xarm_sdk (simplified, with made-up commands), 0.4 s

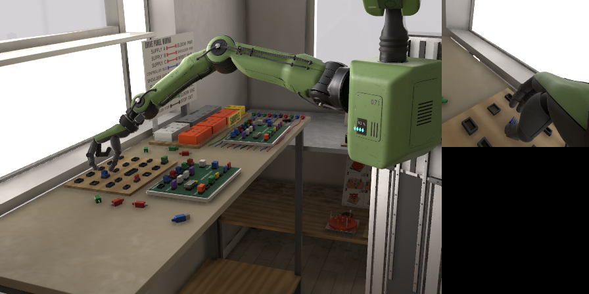R 551 -633 47, 27 12 -96, 82 -56 15, 29, tips 15 24 124, 24 69 125, 6 69 126, -10 40 66. Base. Camera 1061 755 545, -54 -79 -30, -82 57 -4
arm.set_servo_cartesian([550.9, -633.2, 47.2, 170.9, -14.5, 57.9])
arm.set_gripper_position(261)
arm.move_thumb(14.7, 24.2, 123.9)
arm.move_index(24.2, 68.5, 125.3)
arm.move_middle(5.9, 68.8, 125.5)
arm.move_ring(-9.8, 39.9, 65.7)
base.move(0.0, 0.0, 0.0)

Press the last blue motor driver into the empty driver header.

arm.set_servo_cartesian([549.3, -634.1, 31.3, 171.3, -13.0, 55.8])
arm.set_gripper_position(177)
arm.move_thumb(14.7, 28.2, 124.9)
arm.move_index(24.2, 63.5, 125.3)
arm.move_middle(5.9, 62.8, 125.6)
arm.move_ring(-9.8, 40.0, 65.5)
base.move(0.1, 0.0, 0.0)
